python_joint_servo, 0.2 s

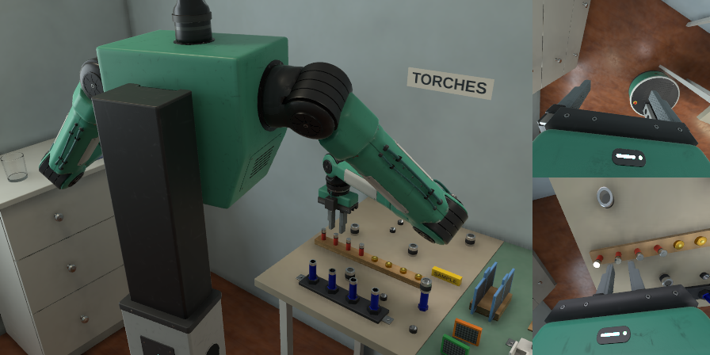R joints 29 35 -60 106 42 -90 72, 456 -163 865, 0 0 -100, -25 -97 0, 26. L joints 2 44 5 110 47 -110 10, 454 480 993, 0 0 -100, 0 -100 0, 110. Torso joints 817. Base. Camera -763 -580 1661, 79 42 -44, 45 -89 -4
right.servo_j([0.501, 0.619, -1.046, 1.852, 0.736, -1.572, 1.248])
right.gripper.move(0.026)
left.servo_j([0.039, 0.761, 0.095, 1.915, 0.813, -1.919, 0.180])
left.gripper.move(0.110)
torso.move(0.817)
base.move(0.000, 0.000, 0.000)

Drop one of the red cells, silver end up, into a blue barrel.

right.servo_j([0.506, 0.600, -1.050, 1.824, 0.726, -1.561, 1.243])
